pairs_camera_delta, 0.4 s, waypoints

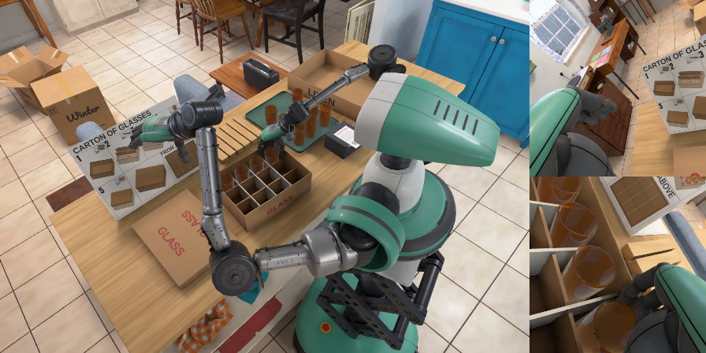R 25 -91 1328, 6 66 75, -99 -8 15, 38, tips 15 10 125, 15 81 126, 7 45 63, -10 42 56, -22 42 51. L -248 -67 840, -20 56 80, 90 42 -7, 96, tips 15 12 123, 21 -106 124, 4 -106 125, -13 -107 122, -28 -104 102. Base. Camera 1029, -5 -66 -75

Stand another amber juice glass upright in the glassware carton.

R: position x=+2 y=-43 z=-30 rotation rx=+0.0 ry=+0.3 rz=+0.3 grip=+7 thumb thumb_x=+0 thumb_y=-4 thumb_z=+0 index index_x=+0 index_y=+7 index_z=+0 middle middle_x=+0 middle_y=-1 middle_z=+8 ring ring_x=+0 ring_y=-1 ring_z=+5 little little_x=+0 little_y=-1 little_z=+3 | L: position x=+0 y=+0 z=+0 thumb thumb_x=+0 thumb_y=+0 thumb_z=+0 | base forward=+0 left=+0 turn_left=+0.0
